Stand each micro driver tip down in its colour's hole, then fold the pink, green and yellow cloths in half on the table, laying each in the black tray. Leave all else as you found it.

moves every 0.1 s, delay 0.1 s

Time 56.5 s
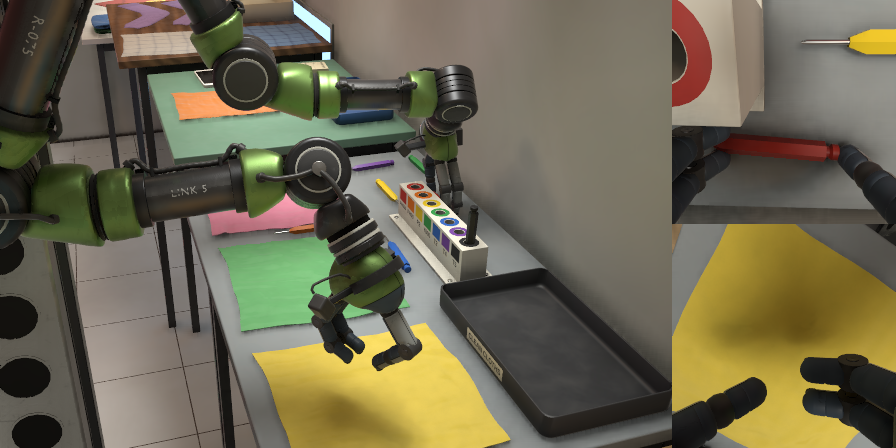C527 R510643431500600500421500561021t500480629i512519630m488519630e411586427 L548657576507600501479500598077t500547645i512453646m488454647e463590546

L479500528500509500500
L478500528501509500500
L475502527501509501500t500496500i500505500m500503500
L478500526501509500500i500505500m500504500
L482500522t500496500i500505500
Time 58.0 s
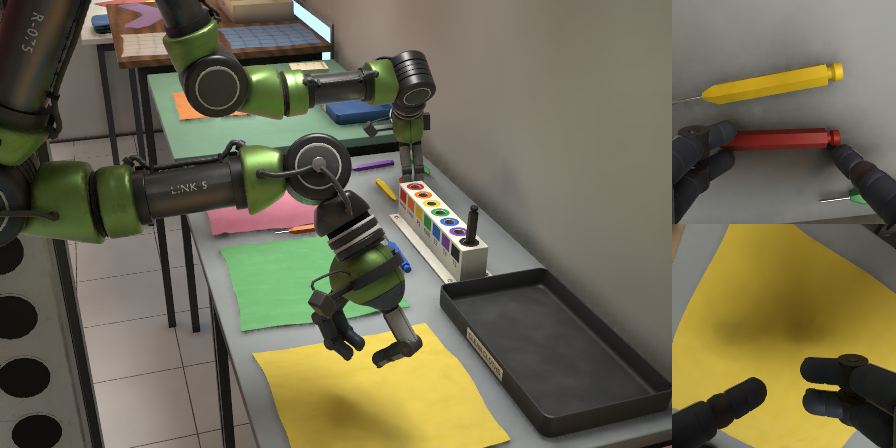C527 R510641431500600500421500561021t500480629i512519630m488519630e411583427 L537654592507600500495500600069t500544645i512459647m488456647e451591549

R499468499e500473500 L499468499i500499499m500501500e500473500
R499469499e501472500 L499468499e500472500
R499471500e501472500 L499470500i500498500e500472500
R499474500e501472500 L499473500e500472500
R499480500e501474500 L499480500e501474500
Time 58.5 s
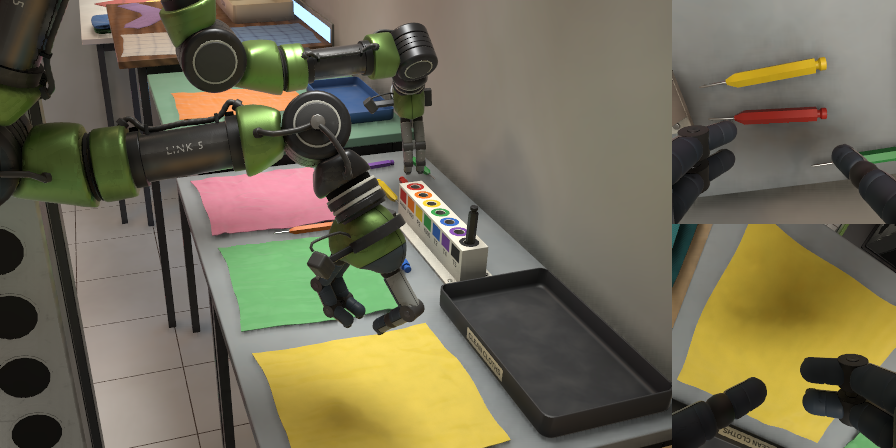C527 R510629431500600500421500561021t500480629i512519630m488519630e411573427 L537642592507600500495500600069t500544645i512457647m488457647e451580549

hold
hold
hold
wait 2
Lt500504501i500496501m500496501
Lt500510502i500486502m500489502
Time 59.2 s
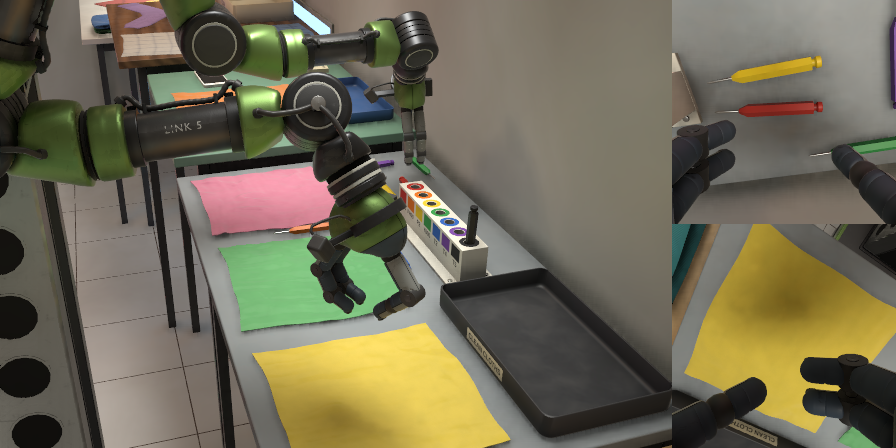C527 R510626431500600500421500561021t500480629i512519630m488519630e411568427 L537639592507600500495500600071t500545646i512456647m488456647e451576549

Lt500523501i500481501m500477501
Lt500523500i500475499m500476499
Lt500520498m500485499
Lm500493499
Li500496499m500495499
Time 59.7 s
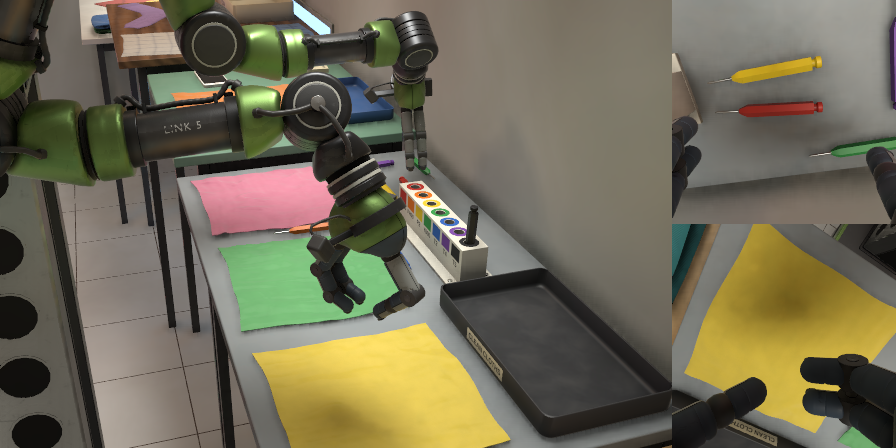C527 R510626431500600500421500561021t500480629i512519630m488519630e411568427 L537639592507600500495500600126t500574646i512428647m488430647e451576549

Lm500496499
Lt500497500i500502499m500502499
L498498500499498498500t500488500i500511500m500511500
L495497500499496496500t500488500i500511500m500512500
L492496501498492493500t500489500i500511500m500511500
L489495501497489490500t500489500i500510500m500511500
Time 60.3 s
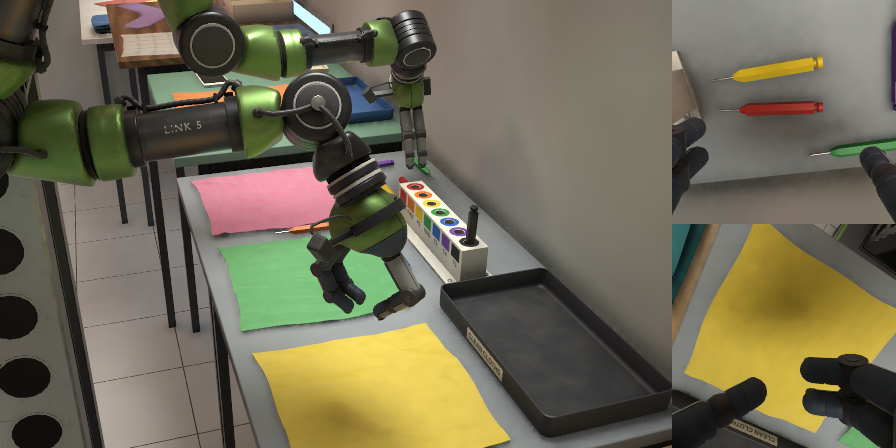C527 R510626431500600500421500561021t500480629i512519630m488519630e411568427 L536639592511599500491501600106t500562646i512439647m488440647e449577548

L488494502495486488500t500489500i500511500m500511500
L486494502494484487500t500489500i500511500m500511500
L487494503494483487500t500489499i500511500m500511498
L487495504493482487500t500489495i500511495m500511493
L488495504493481487500t500489489i500511490m500512487
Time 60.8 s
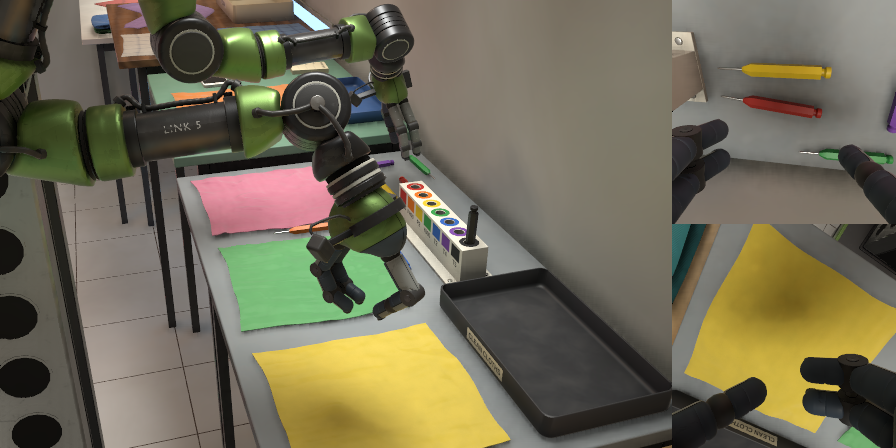C527 R510626431500600500421500561021t500480629i512519630m488519630e411568427 L531637593528596497471512595071t500545644i512456646m488458644e441579547

L488496504493481488500t500488485i500513485m500512486
L489496503493481488500t500489488i500511488m500511490
L490496504493481489500t500489494i500510493m500510496
L490497504492481489500t500489498i500510498m500509499
L491497504492480489500t500495500i500505500m500505500
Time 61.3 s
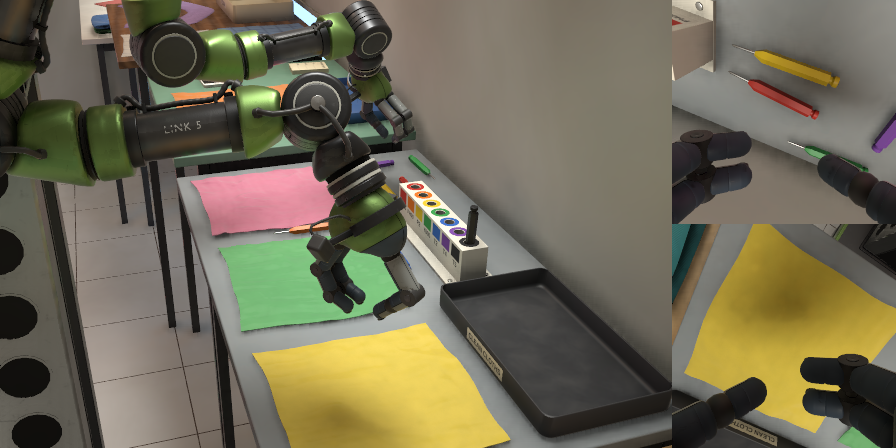C527 R510626431500600500421500561021t500480629i512519630m488519630e411568427 L528635594544590497451527583035t500527630i512474631m488475631e434580545

L491498504492480490500t500495500i500505500m500505500
L491498504492480490500t500499500i500501500m500501500
L492498505492480490500t500497499i500502499m500502499
L492498505492480490500t500499500i500501500m500501500
L493499505491480491500t500497499i500502499m500502499
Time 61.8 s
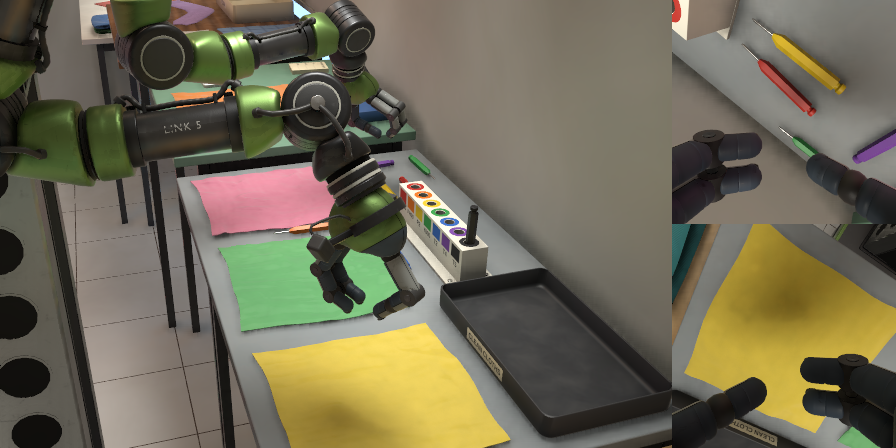C527 R510626431500600500421500561021t500480629i512519630m488519630e411568427 L525634596557582501435544563026t500522629i512478630m488479630e429580543

L493499505491480491500t500498500i500502500m500502500
L493499504491480492500i500501500m500501500
L493499504491480492500i500502500
L494499504491480492500t500498500i500501500m500501500
L494499505491479492500t500500501
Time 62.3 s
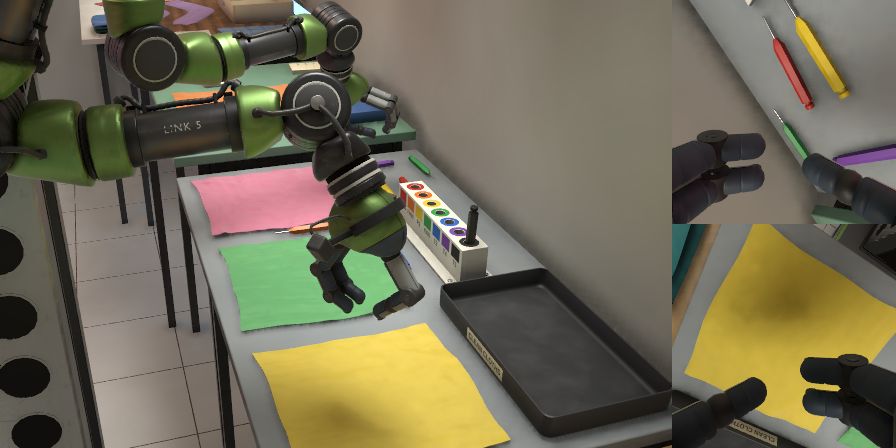C527 R510626431500600500421500561021t500480629i512519630m488519630e411568426 L523634598565576508427558537022t500520629i512480630m488481630e426580542

L494500505491479493500
L494500505491479493500t500501500
L495501505491480494500
L495500505490480494500
L496500506490479494500
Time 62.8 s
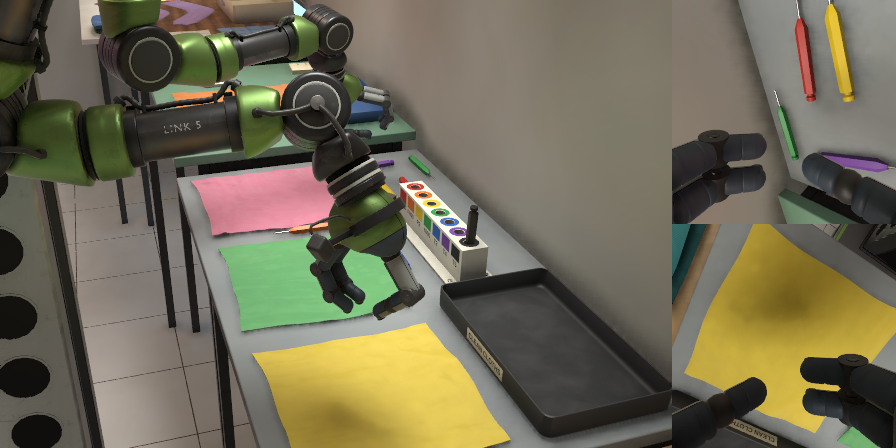C527 R510626431500600500421500561021t500480629i512519630m488519630e411568426 L521634601568571518427568508022t500520629i512480630m488481630e425580541

L496500506490479494500
L496501506490479495500
L496501505490479495500
L496501505490479495500
L497501505490480495500
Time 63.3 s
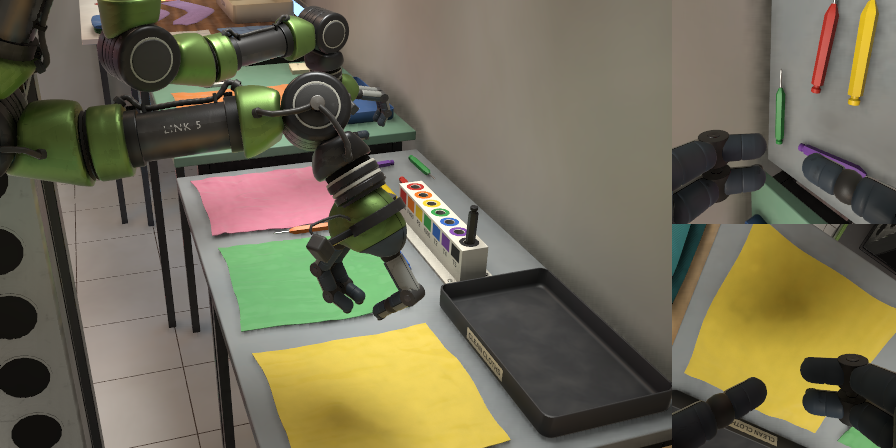C527 R510626431500600500421500561021t500480629i512519630m488519630e411568426 L520635604566569528434572477022t500520629i512480630m488481630e425580541

L497501506490480496500
L497501506489479496500
L497502506489479497500
L498502506489479497500
L498502506489480498500
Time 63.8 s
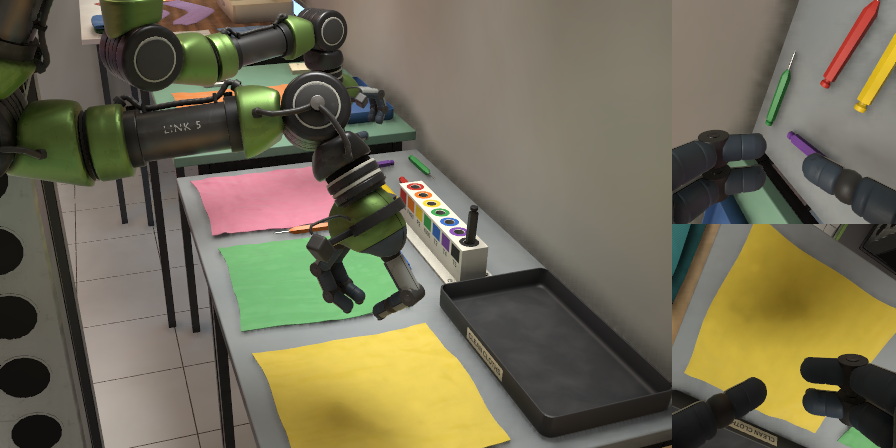C527 R510626431500600500421500561021t500480629i512519630m488519630e411568426 L519635606560571536449570450022t500520629i512480630m488481630e426580542

L499502507489480498500
L499502507488480498500
L499503507488480498500
L499503507488479499500
L499503507488480500500
